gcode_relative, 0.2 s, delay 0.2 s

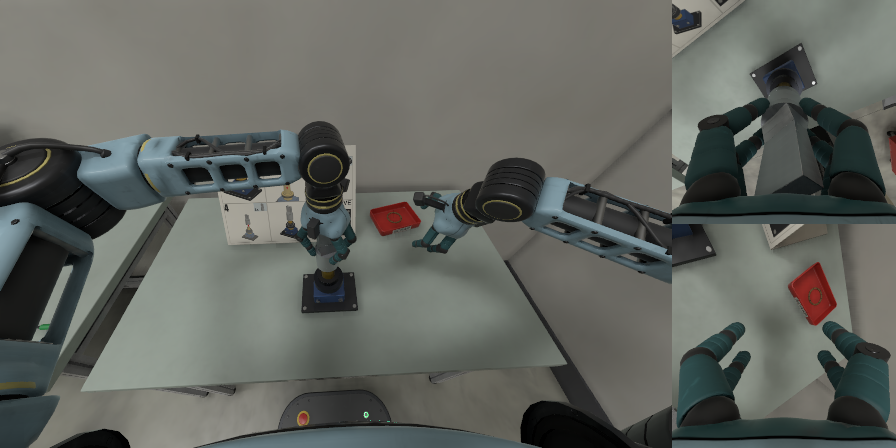R 461 -238 206, 46 9 -88, 85 -34 41, 80, tips 18 -48 131, 19 48 131, -19 48 131, -19 -48 131. L 402 1 218, 0 0 -100, -48 -88 0, 29, tips 19 23 131, 19 -22 131, -19 -22 131, -19 23 131. Base. Camera 132 -5 606, 66 -3 -75, -5 -100 0

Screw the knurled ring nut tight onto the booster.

T1 G91 G1 X0.0 Y0.0 Z0.0 A0.0 B0.0 C0.0 S80.5
T2 G91 G1 X-0.6 Y0.2 Z-1.5 A0.0 B0.1 C-7.1 S14.2
